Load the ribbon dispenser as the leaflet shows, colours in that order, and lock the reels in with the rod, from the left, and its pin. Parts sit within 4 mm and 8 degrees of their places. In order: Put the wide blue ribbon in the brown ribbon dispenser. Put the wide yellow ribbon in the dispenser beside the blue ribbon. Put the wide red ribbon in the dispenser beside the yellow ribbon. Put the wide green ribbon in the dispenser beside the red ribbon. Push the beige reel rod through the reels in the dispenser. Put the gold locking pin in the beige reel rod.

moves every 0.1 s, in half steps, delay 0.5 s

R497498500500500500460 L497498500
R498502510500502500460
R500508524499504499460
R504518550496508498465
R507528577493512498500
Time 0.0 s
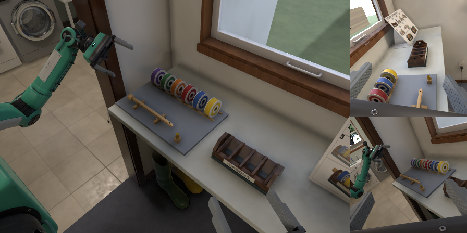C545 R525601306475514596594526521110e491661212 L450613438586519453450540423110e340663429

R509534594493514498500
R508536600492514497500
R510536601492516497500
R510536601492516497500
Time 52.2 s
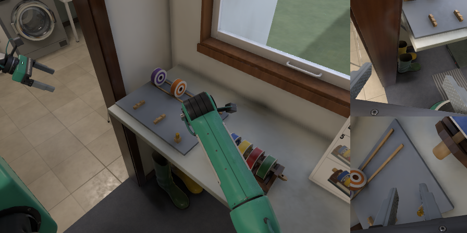C545 R513650399509581558537551423033e537621280 L377637445569569524534500406110e273654395

R477500502504470478500
R479498500504470478500
R479498500503468479500
R479500500504468478500
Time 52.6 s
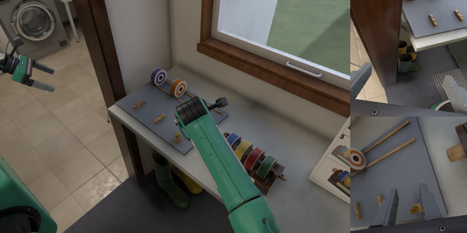C545 R509650399508578562561545435033e537620279 L376637445569569524534500406110e273654395

R477502502504470478500
R479502500503470479500e501492504
R479500500503468479500e501490504
R477504499504468478500e501490501
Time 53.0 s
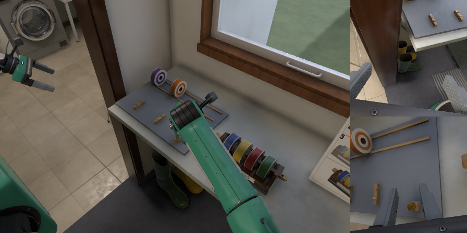C545 R504650400506576565581534452033e538619279 L376637445569569524534500406110e273654395

R477506499504470478500e501492501
R479514500503470479500e500500503
R479522500503470479500
R482532500502476482500
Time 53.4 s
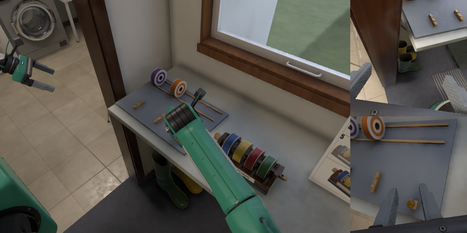C545 R500651401503573568594521473033e538618279 L376637445569569524534500406110e273654396

R489536499502486490500
R496528498502492496500
R499512496
hold
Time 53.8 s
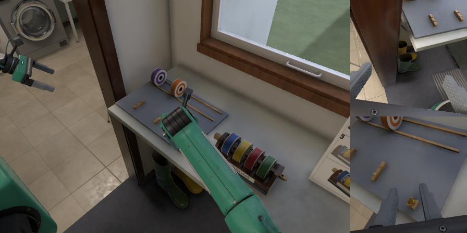C545 R495654401499571570600505496033e538618280 L376636445569569524534500406110e273654395

hold
hold
hold
hold
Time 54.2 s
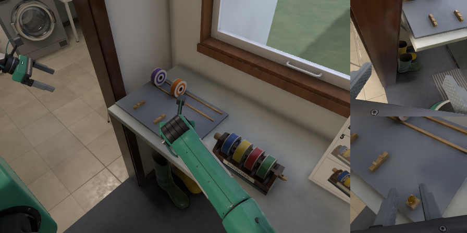C545 R493660401497571571600500504033e537620279 L377637445569569524534500406110e273654395

R499500499
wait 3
R499508499500500500496
R500520497
R501532499500502500500
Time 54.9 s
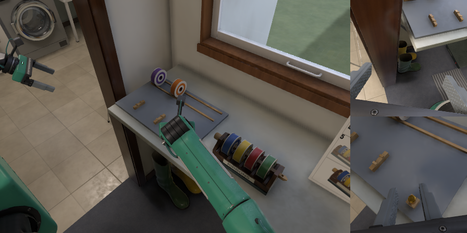C545 R493660401497571571600500503033e537621279 L376637445569569524534500406110e273654395

R501536499
R500534497
R500526497e499508499
R499514496
hold
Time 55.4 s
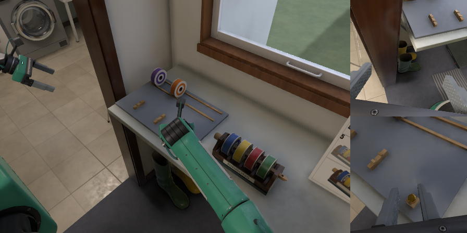C545 R493664401498571571600500503029e537623279 L376637445569569524534500406110e273654395

R500498497
R501498499500500500471
hold
hold
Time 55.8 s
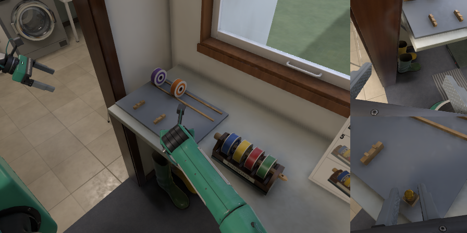C545 R493670401498571571600500503029e536625279 L376637445569569524534500406110e273654395

hold
R499496499
R499484499
R500470497
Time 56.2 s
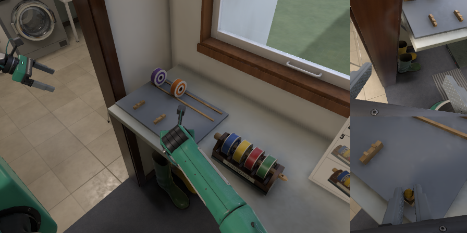C545 R494670401498571571600500503013e536625279 L376637445569569524534500406110e273654395

R502452496
R506440492500498500500
R528436480500490500500
R554442465500484500500e512448444
R576458453500480500500e510450421
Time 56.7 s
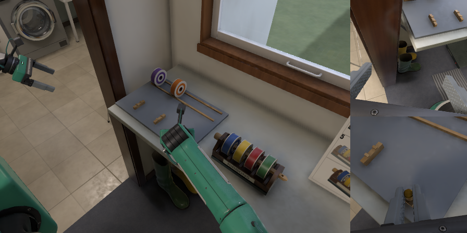C545 R494667401498571571600500503013e537624279 L377637445569569524534500406110e273654396

R582472448501476501500
R587480447501474501500
R585480448500474500500
R584482447500476500500
